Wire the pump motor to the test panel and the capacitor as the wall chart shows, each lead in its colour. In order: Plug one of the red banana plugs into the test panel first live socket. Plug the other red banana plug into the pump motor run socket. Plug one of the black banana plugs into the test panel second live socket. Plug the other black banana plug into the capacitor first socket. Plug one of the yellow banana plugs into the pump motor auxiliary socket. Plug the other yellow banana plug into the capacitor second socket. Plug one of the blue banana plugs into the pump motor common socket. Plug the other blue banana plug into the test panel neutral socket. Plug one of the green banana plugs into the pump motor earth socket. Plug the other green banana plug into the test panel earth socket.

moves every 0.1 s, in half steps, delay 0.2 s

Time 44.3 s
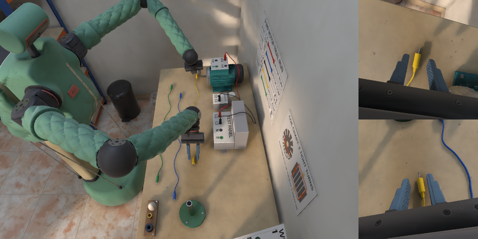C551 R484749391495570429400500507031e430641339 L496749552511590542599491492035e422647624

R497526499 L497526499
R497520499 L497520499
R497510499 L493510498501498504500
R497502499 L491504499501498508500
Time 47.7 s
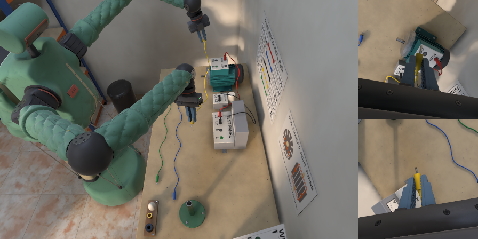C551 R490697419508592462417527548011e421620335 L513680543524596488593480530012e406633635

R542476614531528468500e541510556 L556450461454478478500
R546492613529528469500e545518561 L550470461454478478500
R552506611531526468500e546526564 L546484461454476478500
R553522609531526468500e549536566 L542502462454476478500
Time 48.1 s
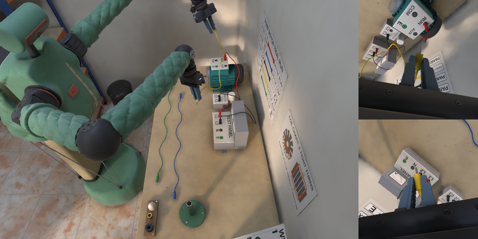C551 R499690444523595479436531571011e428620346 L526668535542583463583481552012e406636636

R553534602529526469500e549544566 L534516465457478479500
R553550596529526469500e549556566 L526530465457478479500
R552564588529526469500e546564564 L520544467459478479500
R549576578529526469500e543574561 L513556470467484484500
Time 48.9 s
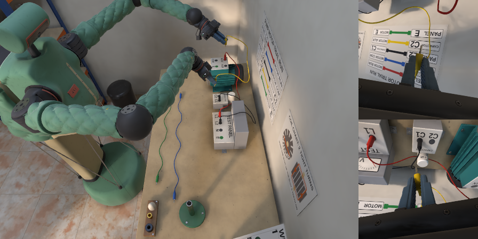C551 R522713484560580501484512598011e444641370 L539682523572542444561500579012e406654639

R508578512512510485500e515578524 L497560492
R501556504506506492500e510552522 L496542495
R498538501e507536519 L494526496
R497518499 L495514498
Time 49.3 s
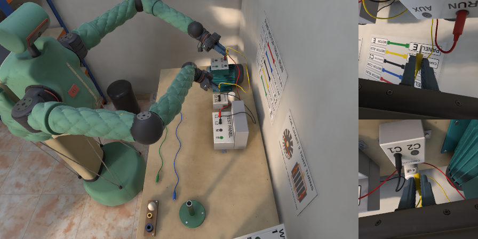C551 R526732490571571503496500600011e447656374 L540697521572541444561500579012e408661638

hold
hold
hold
hold
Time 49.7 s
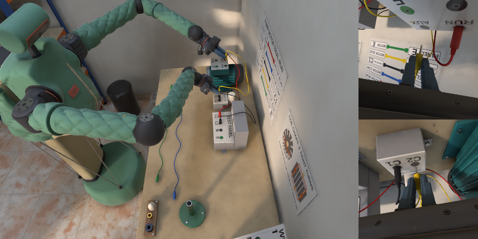C551 R526735490571570503496500600011e448657374 L540700522572541444561500579012e408662638

L497498497
L496498495
hold
hold
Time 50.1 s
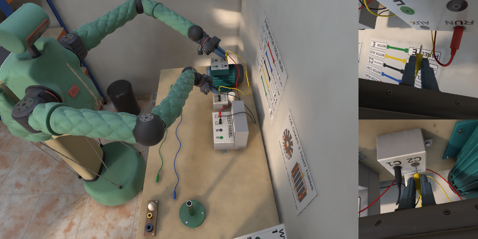C551 R526736490571570502496500600011e448657374 L540700521572541444561500579012e408662638

hold
hold
L497508497
R499498498 L497518497
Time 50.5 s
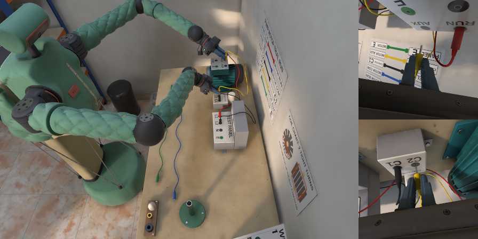C551 R526736490571570502496500600011e448657374 L540700521572541444561500579012e408662638

R499500498 L497524497
L497522497
R497498497 L497516497
R497498497 L497508497
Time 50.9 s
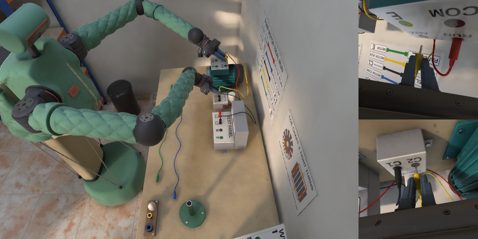C551 R527736490571570502496500600011e448658375 L540705521572542444561500579012e408665638

R497502499 L496506495
R497506499 L497508497
R497508499 L497510497
R497508499 L497510497
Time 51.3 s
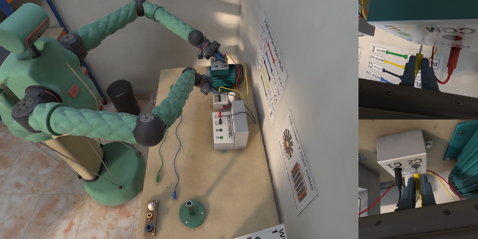C551 R526737490571570502496500600011e448659375 L540708521572541444561500579012e408667638

R499512498 L497512497
R499516498 L497516497
R499518498 L497522497
R499520498 L497520497
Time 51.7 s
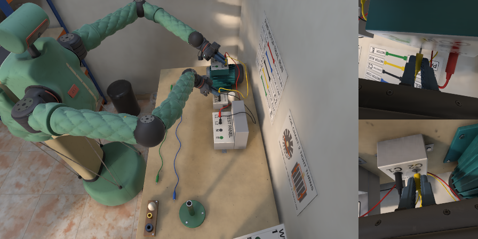C551 R526739490572570503496500600011e448660375 L539709521572541444561500579012e408669638

R499524498 L499524496
R499526498e505516513 L499528496
R499522498 L499522496
R499524498 L499524496
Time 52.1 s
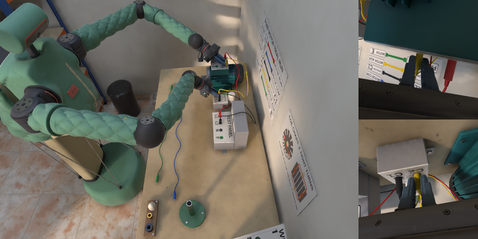C551 R526741490573569503496500600011e448662375 L539711521573540444561500579012e408671637

hold
hold
R499514498 L499514496
R499504498 L499504496
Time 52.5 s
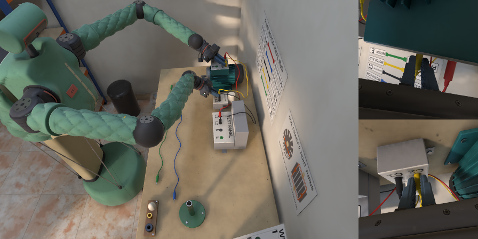C551 R526741490573568503496500600011e448662376 L539711521573539444561500579012e408672637

R499498498 L498498494
R499494498 L498494494
hold
R499494498502500499511 L497494497500500500510
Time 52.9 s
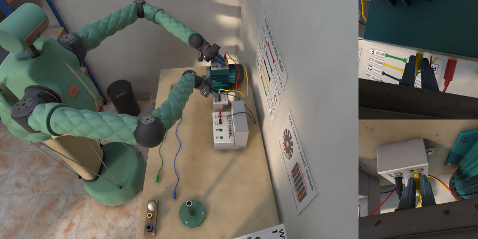C551 R526741490571570503496500600011e448662375 L540711521572541444561500579012e408670637

hold
R499496498499500498500 L497496497
hold
R496498499
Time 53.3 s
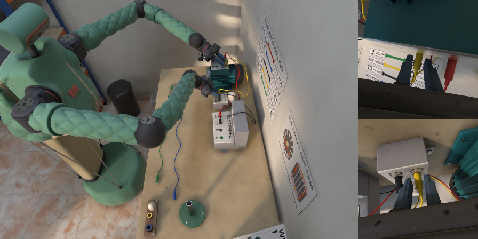C551 R527741490571570503496500600022e448661375 L540711521572541444561500579022e408669638

hold
hold
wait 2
R486492496500498500500 L486496503502500499500
R471486495497496503500e499494498 L476492511505502502500e497480503
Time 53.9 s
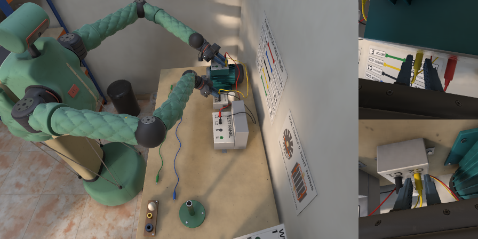C551 R526741490572570503496500600022e448661375 L540711521572541444561500579022e408670638

R452478491491490510500 L461486516515506507500
R435474485483484519500e495460493 L450484520527508512500e494426506
R419476469473476526500e492448484 L435488514538514518500
R408478454467470533500e488444477 L430486506548518523500
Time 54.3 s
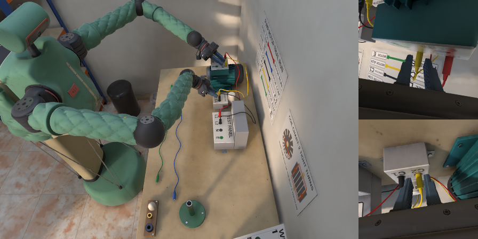C551 R521739489569572503492503600022e447658373 L535710524570546445563498578022e405665640

R405482436468470535500e482446468 L426488494551518524500
R406490419468470535509e478452461 L426498488551518524510
R414490405467470533500 L433498483548516523500
R423494396471474531500 L436500480544514523500
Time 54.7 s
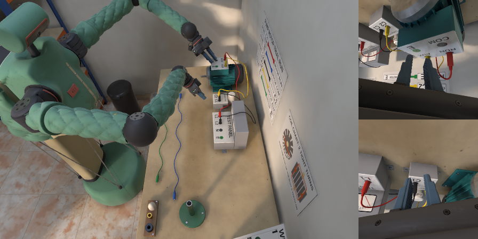C551 R502734480552586498470520593022e443644365 L521708526556571457573483567022e404649640

R430496385472476529500e467476437 L436504476541514521500e545458452
R437500380473476526500e464478439 L438508475541514520500e547458452
R445500381475478526500e464486441 L443510478538512516500e546466450
R451502379477480525500e462490439 L446514479533512516500e547472445
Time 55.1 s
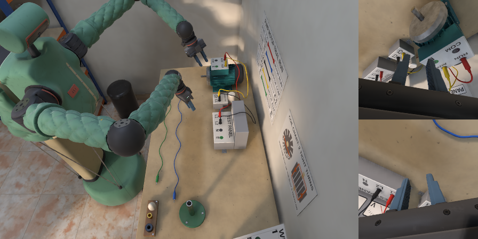C551 R485733458533593487446530578031e436635351 L507709522539590479583476551032e410639634

R457504377478480523500e459496438 L448516480533512516500
R461504376478482521500e458496441 L451516481533510516500
R464506373478482521500e457496443 L453518481531510515500
R467506372478482523500e455498444 L453522481531510515500
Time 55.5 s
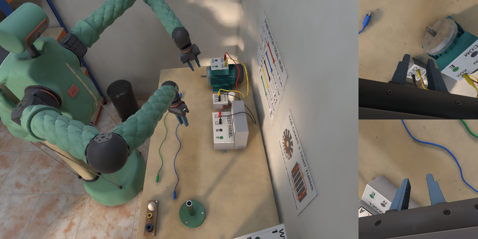C551 R474734432520595475428531562031e425631336 L495712518527596500590474536032e417631624

R471506370478482523500 L454524482531510515500
R474508371479482520500e452538436 L455528482531510515500
R476510373479480520500e450542437 L458530483531510515500
R478514372478480521500e453542444 L459534485531510515500
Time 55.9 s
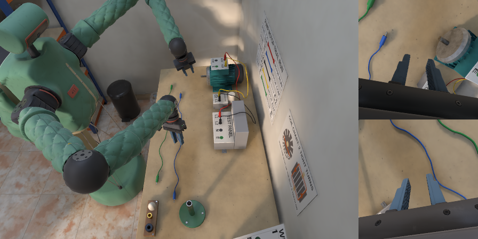C551 R467736405509592462416528547031e414630322 L485717514518596521595478523032e426626613

R481514373476480521500e454544448 L460538489532512514500
R481516375476480523500e461530461 L461544491533512516500
R486520376473476526500e472512476 L461558491538514518500
R489524385471474527500 L463568492541514520500
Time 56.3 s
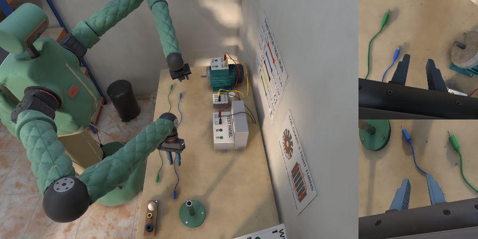C551 R463739377502586449407520530031e401639307 L476725511510590542598484511032e435624598

R493526409474478522500e494532489 L473572495536512517500
R495526438479482518500e502540493 L480568498527510512500
R498520469487490511500 L489550500515506507500
R498512488493496505500 L492534503
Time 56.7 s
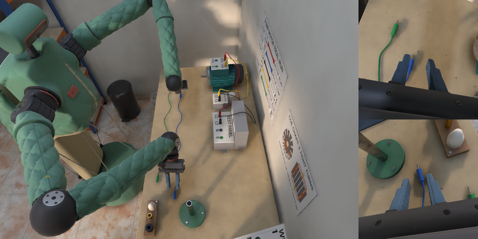C551 R461745352497575434401505510031e394643301 L469740509504575566600497498032e446629577

L497514503500500500500
hold
hold
R498500501
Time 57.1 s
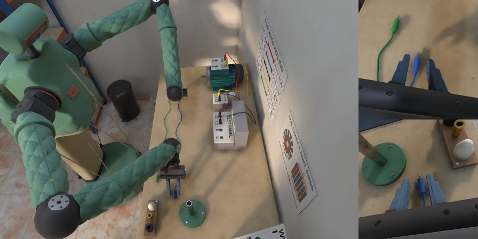C551 R460749348496571430400500505031e394645301 L468748509503571571600500495032e450635571

hold
hold
R499494504 L499498504
R498494505 L498498507
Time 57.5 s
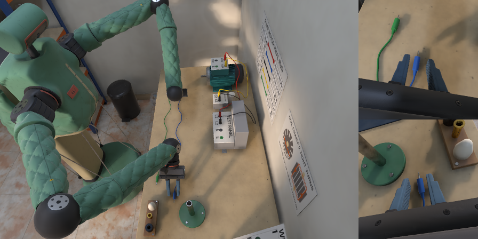C551 R460749348496571430400500505031e394646301 L468748508504571571600500495032e450635571

R498496505 L498498507
hold
hold
R498498501500500500488 L498500501500500500488
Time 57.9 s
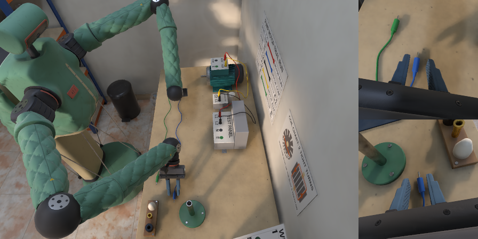C551 R460749348496571430400500505031e395646301 L468748509504571571600500495032e450635572

R498508501 L499510503
R496518501500498500500 L499522503
R497518503 L497522503
R497512503 L494516502
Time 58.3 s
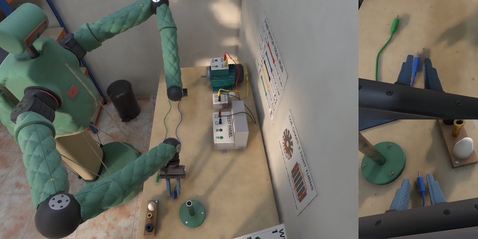C551 R460750348496571430400500505023e395646301 L468749509504571571600500495020e450635571

R490504501 L490506501
R484498502 L484500502e504504488
R482496502 L482496502
R486498503 L486498503
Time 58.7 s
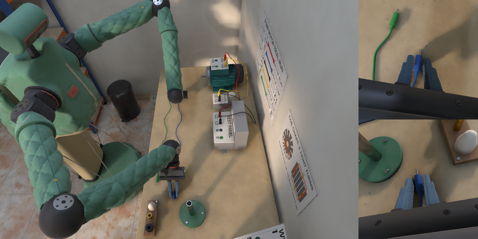C551 R460754348497571430400500504019e395648301 L467754509503571571600500495020e451638571

R492502501 L492502503
R496502501 L496504501
R498502501 L498504501
hold
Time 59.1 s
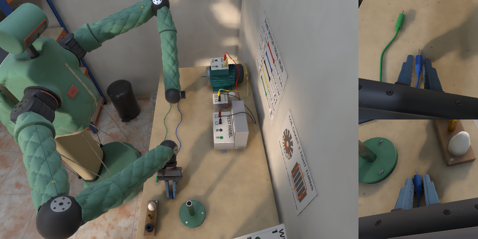C551 R457754348497571430400500504019e394649301 L465754510504571571600500495020e451638570

hold
R499496503499500498481 L498498501500500500480
hold
hold
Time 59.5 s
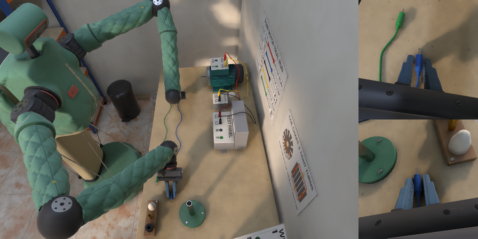C551 R457755348497571430400500504019e394649301 L465755509504571571600500495020e451638570

L499498503
hold
hold
R498488501 L499484503
R499474503 L499468503499498498500
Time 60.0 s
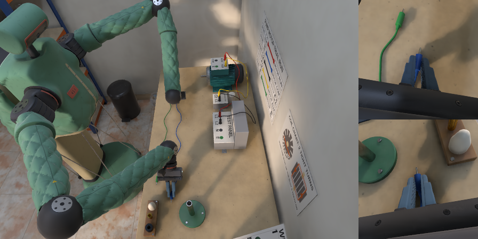C551 R457755348497571429400500504011e394649301 L465755509503571571600500495012e451638570

R501456504502502499500e498482501 L501448502497498497500
R504440505506504498500e490476497 L503428503495496498500
R510422511513506493500e480476492 L511406507489492493500
R521412518518508491500e477476489 L520392508483488489500
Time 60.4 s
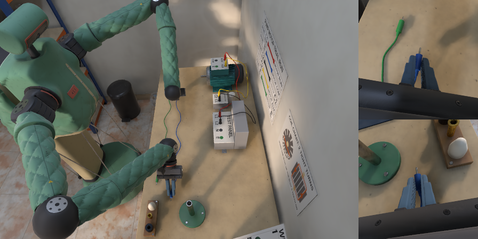C551 R458746349497572431400501506011e391645299 L466744510503572569600499497012e448631574

R532410525521510488500e483476493 L529388511478484486500
R540412530525512487500e491478499 L541388513475482483500
R549416538527514486500 L550396516472482482500
R559418547529514486500 L557398518472482482500e457474560
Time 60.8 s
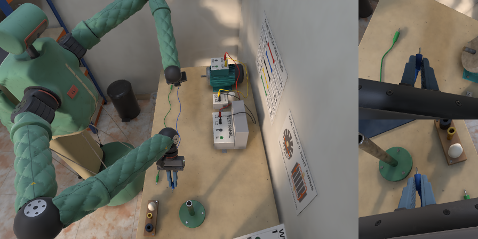C551 R463730353499581442401507512011e386640297 L471723511504580559599490507012e441622585

R569424556530514483500 L565406522471480483500e460484554
R573432561530514483500 L570414524470480481500e463492551
R578440570532516482500 L575420527469480479500e467502550
R581448580534516482500 L578428530467478478500e472512546
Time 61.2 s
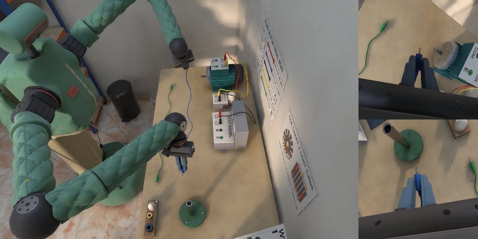C551 R479712365504593464405515527011e388635299 L486700515509592539594480527012e427614603

R584460587536516481500 L579442532464476477500e475522545
R581470592538516480500 L578454534464476477500e479528543
R579482597539518478500 L577466537464476475500e481534543
R576494602541518477500 L575478537461474473500e481542543
